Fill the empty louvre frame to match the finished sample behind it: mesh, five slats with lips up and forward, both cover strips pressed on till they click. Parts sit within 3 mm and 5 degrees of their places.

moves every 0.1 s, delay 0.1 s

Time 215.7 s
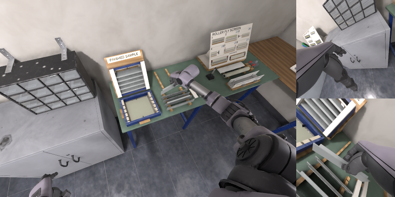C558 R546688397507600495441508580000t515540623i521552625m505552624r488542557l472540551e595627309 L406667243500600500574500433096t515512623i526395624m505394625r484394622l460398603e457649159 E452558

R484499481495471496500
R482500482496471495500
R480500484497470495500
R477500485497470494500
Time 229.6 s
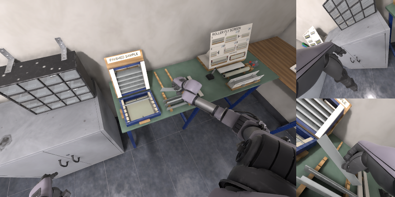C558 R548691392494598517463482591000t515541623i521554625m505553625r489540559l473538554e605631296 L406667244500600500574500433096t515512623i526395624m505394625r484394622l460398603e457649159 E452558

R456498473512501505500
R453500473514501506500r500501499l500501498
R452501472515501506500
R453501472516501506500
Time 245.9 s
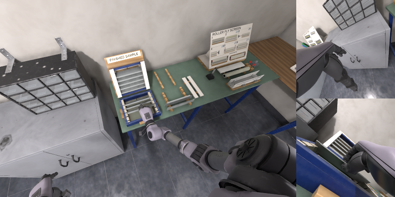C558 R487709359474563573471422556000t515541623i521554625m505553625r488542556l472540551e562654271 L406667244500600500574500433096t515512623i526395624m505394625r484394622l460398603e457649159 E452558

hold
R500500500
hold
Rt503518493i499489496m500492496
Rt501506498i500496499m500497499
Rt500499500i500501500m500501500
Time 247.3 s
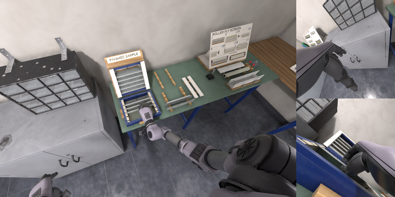C558 R487709359474563573471422556013t515533624i522562626m505561625r488542558l472539553e561654272 L406667244500600500574500433096t515512623i526395624m505394625r484394622l460398603e457649159 E452558

Rt500499500m500501500r500499505l500499504
Rt500501500
R500498498
R502496497
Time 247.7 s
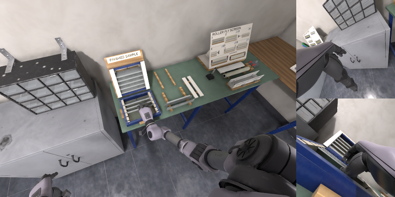C558 R487709359474563573471422556019t515529624i522564626m505563625r489540565l473537559e561654272 L406667244500600500574500433096t515512623i526395624m505394625r484394622l460398603e457649159 E452558

R506492496499500500500
R511486497497501500500
R521481501495502500500
R530478505493502500500
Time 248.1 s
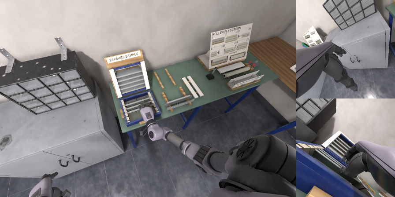C558 R489706358474565572471424558018t515530624i522564626m505563625r489540566l473537559e566654268 L406667244500600500574500433096t515512623i526395624m505394625r484394622l460398603e457649159 E452558

R539479511489502499500
R544482515487503498500
R545488516486502497500
R543494515486501495500
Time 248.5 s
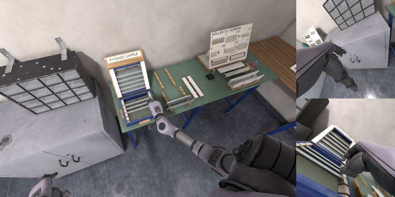C558 R505697362477576561472435570018t515530624i522564626m505563625r489540566l473537559e581652266 L406667244500600500574500433096t515512623i526395624m505394625r484394622l460398603e457649159 E452558

R543497516486501494500
R542499516486501494500
R542500516486501494500
R542502515485501493500
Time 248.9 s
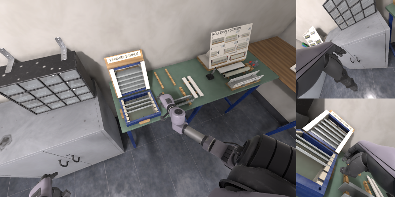C558 R524696368483589543468454583018t515530624i522564626m505563625r489540566l473537559e594647269 L406667244500600500574500433096t515512623i526395624m505394625r484394622l460398603e457649159 E452558

R539503515485501493500
R535504513487501494500
R532504512488501495500
R531504511488501495500
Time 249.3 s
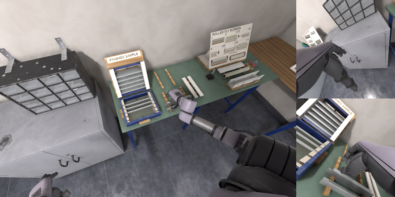C558 R541697373491597523465475590018t515530624i522564626m505563625r489540566l473537559e606638280 L406667244500600500574500433096t515512623i526395624m505394625r484394622l460398603e457649159 E452558

R529504512488501495500
R525504510490500496500
R521503508492500497500
R515502505494500497500
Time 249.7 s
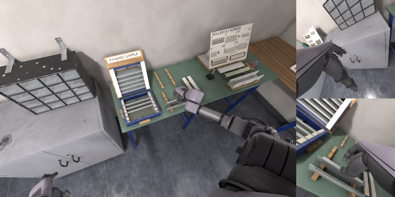C558 R554699378497600506464493593018t515530624i522564626m505563625r489540566l473537559e612629290 L406667244500600500574500433096t515512623i526395624m505394625r484394622l460398603e457649159 E452558

R509501504496500498500
R504500502
hold
hold
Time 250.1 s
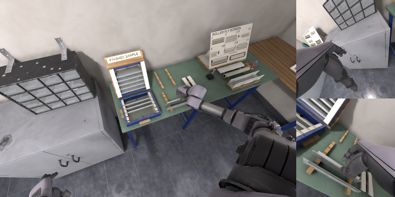C558 R559700379500600500464500593018t515530624i522564626m505563625r489540566l473537559e613625293 L406667244500600500574500433096t515512623i526395624m505394625r484394622l460398603e457649159 E452558

hold
hold
R500504501
R500507501500501500500
R499511501
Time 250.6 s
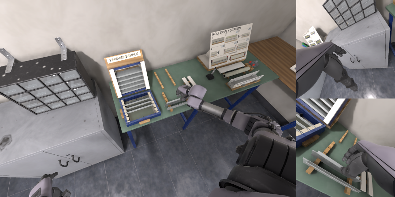C558 R559700379500600500464500593018t515530624i522564626m505563625r489540566l473537559e613626293 L406667244500600500574500433096t515512623i526395624m505394625r484394622l460398603e457649159 E452558

R499514502
R499515501
R500513500
R501512499
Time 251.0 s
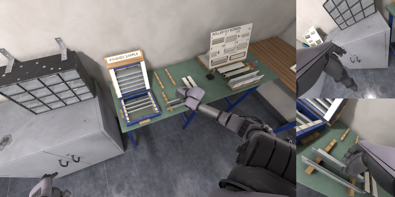C558 R558706380500600500465500594018t515530624i522564626m505563625r489540566l473537559e608631291 L406667244500600500574500433096t515512623i526395624m505394625r484394622l460398603e457649159 E452558

R500510499
R500506499
R501504499
hold
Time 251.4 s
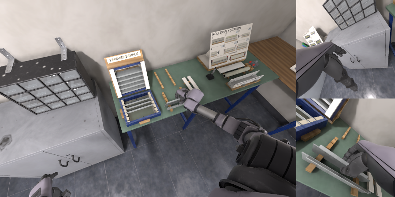C558 R559710379500600500465500594018t515530624i522564626m505563625r489540566l473537559e606634290 L406667244500600500574500433096t515512623i526395624m505394625r484394622l460398603e457649159 E452558

hold
hold
Rt500504500i500495500m500496500
Rt500505500i499494500m500495500
Rt500505500i499493500m500495500
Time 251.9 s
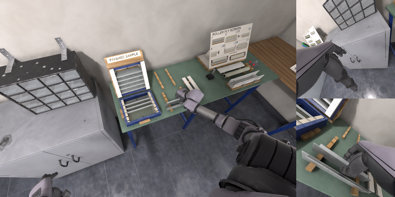C558 R559711379500600500465500594017t515531624i522563626m505562626r489540566l473537559e605634290 L406667244500600500574500433096t515512623i526395624m505394625r484394622l460398603e457649159 E452558

Rt500505500i499493500m500494500
Rt500504500i499493500m500494500
Rt500504500i499494499m500494500
Rt500505500m500495500
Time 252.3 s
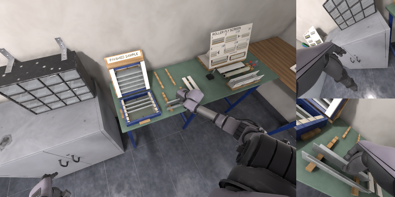C558 R559711379500600500465500594003t515537624i521555626m505555626r489540566l473537559e605634290 L406667244500600500574500433096t515512623i526395624m505394625r484394622l460398603e457649159 E452558

Rt501509497i499494498m500496498r500500499
Rt502519492i499490496m500493495r500500497l500500498
Rt503526488i499486494m500490493
R500497500r500500497l500500497
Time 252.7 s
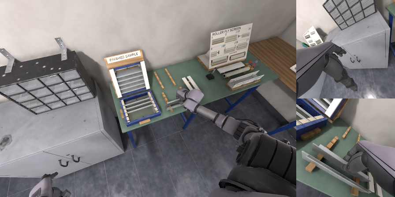C558 R559711379500600500465500594000t515538625i521552626m505552625r489540565l473537559e605634290 L406667244500600500574500433096t515512623i526395624m505394625r484394622l460398603e457649159 E452558

R500493500i499486494m500489494r500500497
R500486500499500500500t504525489l500500498
R500478500r500500497l500500498
R500471501499500500500
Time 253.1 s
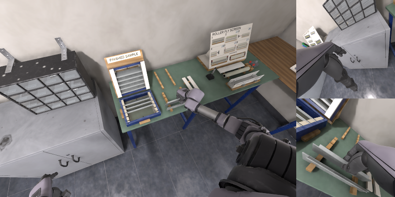C558 R559708379500600499465501594000t515539624i521551625m505552625r489540561l473537556e608632291 L406667243500600500574500433096t515512623i526395624m505394625r484394622l460398603e457649159 E452558

R500467500498499499500r500501497l500501498
R497468499498495499500
R493474498498489498500
R489483495497483497500r500501498l500501498
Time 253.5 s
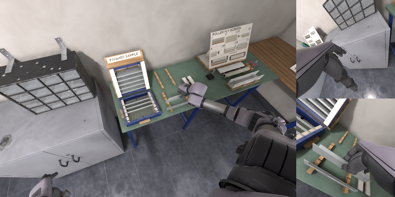C558 R558694379501600498462502593000t515539624i521551625m505551625r488541558l473538553e616620297 L406667244500600500574500433096t515512623i526395624m505394625r484394622l460398603e457649159 E452558

R485490493496478497500
R484494492495474496500
R483497492495472496500
R481498492495471496500m500490495r500501500l500501499
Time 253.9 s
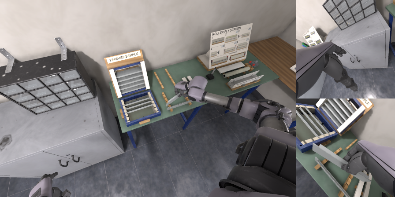C558 R553689376508599494435510576000t515539624i521551625m505551625r488542556l473539552e617613302 L406667244500600500574500433096t515512623i526395624m505394625r484394622l460398603e457649159 E452558

R480499491496471495500
R479499489497471495500
R478499488497471494500
R478499488498472493500
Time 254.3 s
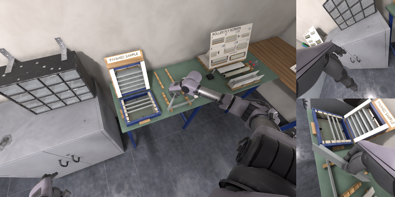C558 R545689371518598494410519540000t515539624i521551625m505552625r488543556l472540551e609620305 L406667244500600500574500433096t515512623i526395624m505394625r484394622l460398603e457649159 E452558

R475500488499471493500
R475500487500471493500
R475500486500471493500
R476500486500472493500
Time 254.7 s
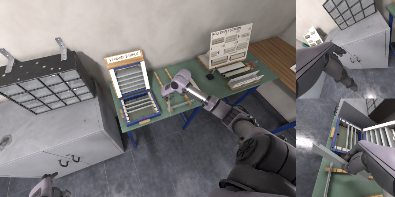C558 R535688366529596503404529499000t515539624i521551625m505552625r488543556l472540551e594631305 L406667244500600500574500433096t515512623i526395624m505394625r484394622l460398603e457649159 E452558

R475501486501472493500
R475501485502471493500
R476500485503471493500
R477500486504472494500
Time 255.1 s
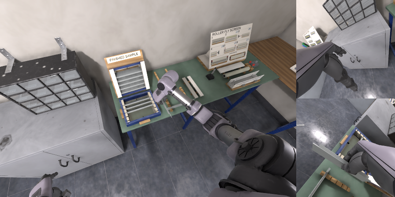C558 R524689360533593518417538459000t515539624i521551625m505552625r488543556l472540551e575640301 L406667244500600500574500433096t515512623i526395624m505394625r484394622l460398603e457649159 E452558

R478501486505472494500
R478502485506472494500
R478502484506472495500
R478503485506472495500
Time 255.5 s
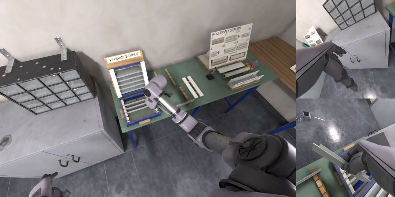C558 R514689355529588539444548432000t515539624i521551625m505552625r488543556l472540551e558647293 L406667244500600500574500433096t515512623i526395624m505394625r484394622l460398603e457649159 E452558

R480504487506472496500
R481506487506471497500
R482508487507471498500t505526488
R482510488507472498500
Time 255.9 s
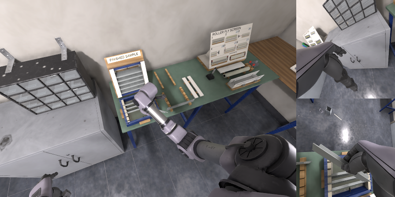C558 R504690350512582555480557420000t515539624i521551626m505552625r488543556l472540551e546650281 L406667244500600500574500433096t515512623i526395624m505394625r484394622l460398603e457649159 E452558

R483511489507474498500
R485512490507476498500
R488512492506481498500
R490510494504485498500
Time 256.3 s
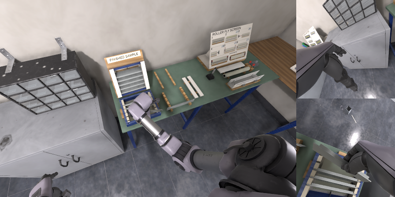C558 R496695345490576564513565425000t515539624i521552626m505552625r488543556l472540551e541652270 L406667244500600500574500433096t515512623i526395624m505394625r484394622l460398603e457649159 E452558

R494507496503491498500
R497504498502495499500
R499502499
hold
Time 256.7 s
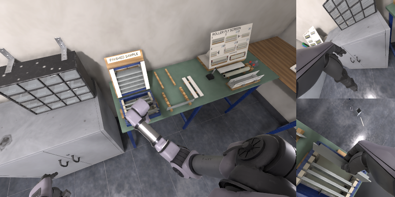C558 R493698343482573565526568431000t515539624i521552626m505552625r488543556l472540551e539652265 L406667244500600500574500433096t515512623i526395624m505394625r484394622l460398603e457649159 E452558

hold
R500500500
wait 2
R500502502
R499504503501500500500
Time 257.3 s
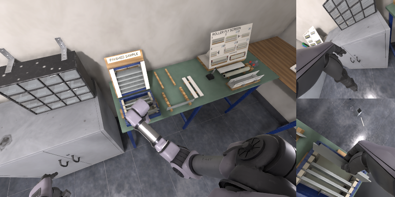C558 R493698343481573566526568432000t515539624i521552626m505552625r488543556l472540551e539652265 L406667244500600500574500433096t515512623i526395624m505394625r484394622l460398603e457649159 E452558

R498506505502499500500
R498508506
R499508507501500500500
R499507506501500500500
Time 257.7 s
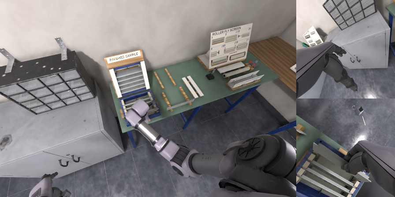C558 R492701346481572567527569433000t515539624i521552626m505552625r488543556l472540551e539652266 L406667244500600500574500433096t515512623i526395624m505394625r484394622l460398603e457649159 E452558

R498506504
R497505503
R497505504500499501500
R498505505
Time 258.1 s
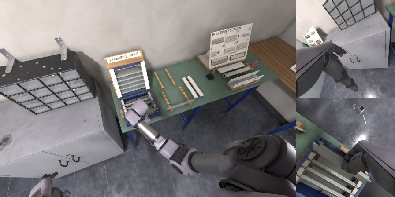C558 R491704348481572567527570434000t515539624i521552626m505552625r488543556l472540551e538651268 L406667244500600500574500433096t515512623i526395624m505394625r484394622l460398603e457649159 E452558

R500506505499498502500
R499507506499498503500
R500507506
R500505505500499501500
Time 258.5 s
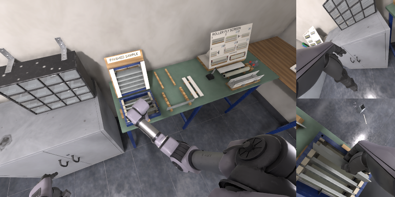C558 R491707350477572566527570433000t515539624i521552626m505551625r488543556l472540551e539651271 L406667244500600500574500433096t515512623i526395624m505394625r484394622l460398603e457649159 E452558

R500504502
R500503501
hold
hold
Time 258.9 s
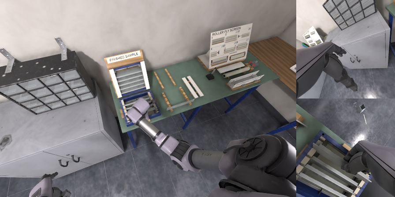C558 R490707351476572565527569433000t515539624i521551625m505551625r488543556l472540551e539651272 L406667244500600500574500433096t515512623i526395624m505394625r484394622l460398603e457649159 E452558

Rt502514495i499493498m500496498
Rt500501500i500499500m500500501
Rt500499500i500501500m500501500
Ri500501500
Rt500500499i500501499m500502499
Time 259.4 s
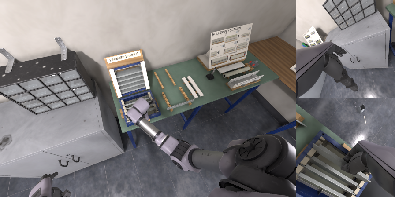C558 R490707351476572565527569433000t515536625i521552626m505550625r488543556l472540551e539651272 L406667243500600500574500433096t515512623i526395624m505394625r484394622l460398603e457649159 E452558

Ri500501500m500503500
Rt500496499i501505499m500508500
Rt500492500i501511499m500514500r500498505l500499504
Rt500493500m500517500r500497506
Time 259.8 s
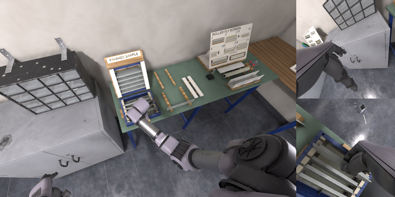C558 R490707351476572565527569433002t515536624i521554626m505552624r488543556l472540551e539651272 L406667244500600500574500433096t515512623i526395624m505394625r484394622l460398603e457649159 E452558

Rt500497501m500517501r500497507l500499504
Ri500502500m500515501r500499505l500499505
Rt500501500i500500501m500515502r500500504
R503507494l500499504
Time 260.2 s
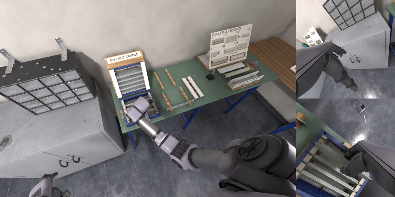C558 R490706352476572565526570433017t515529625i522564625m505559623r489539563l473538556e539651273 L406667244500600500574500433096t515512623i526395624m505394625r484394622l460398603e457650159 E452558

R503505492m500515503
R505502489500501499500m500515503
R507497488499504499500
R510492491498509500500m500515504
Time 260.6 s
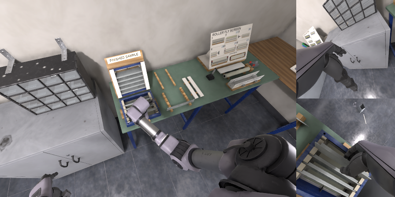C558 R490705351477572565526569433017t515530624i522564626m505562623r489540566l473537560e539651272 L406667244500600500574500433096t515512623i526395624m505394625r484394622l460398603e457650159 E452558

R513489495497515500500
R515487501496522500500m500505502
R517487505494527501500m500492499
R519490508493529501500m500488498
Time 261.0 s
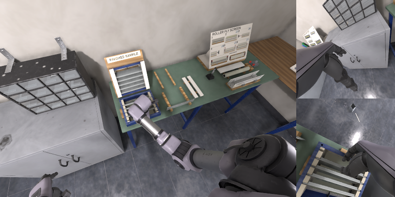C558 R496701349491575565510566425025t515530624i522564626m505576627r489540566l473537560e541651273 L406667244500600500574500433096t515512623i526395624m505394625r484394622l460398603e457649159 E452558

R520492509492529501500m500489498
R521493509492530502500
R522494510493530503500
R524496510493530503500
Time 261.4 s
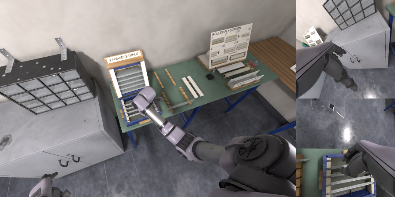C558 R506697352517582554474557422019t515530624i522564626m505564625r489540566l473537560e547649283 L406667244500600500574500433096t515512623i526395624m505394625r484394622l460398603e457649159 E452558

R524498510494529504500
R525499511494530505500
R526500511495530506500
R525499511496530506500
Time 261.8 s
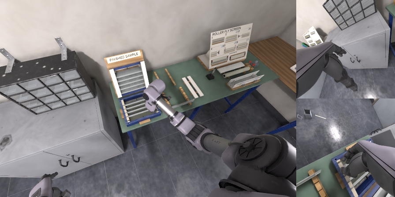C558 R517696356533588535438548438018t515530624i522564626m505563625r489540566l473537560e560647293 L406667243500600500574500433096t515512623i526395624m505394625r484394622l460398603e457649159 E452558

R526499510496530507500
R527500511497530507500
R528500511498530508500
R527500510499530508500
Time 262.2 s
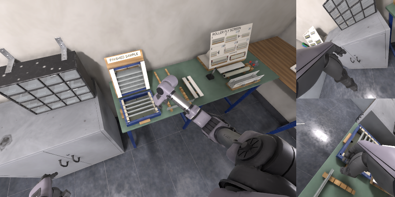C558 R528696360535593514412538470018t515530624i522564626m505563625r489540566l473537560e579641299 L406667244500600500574500433096t515512623i526395624m505394625r484394622l460398603e457649159 E452558

R527500510500530508500
R528500510500530508500
R528500510501529508500
R526501509502528508500
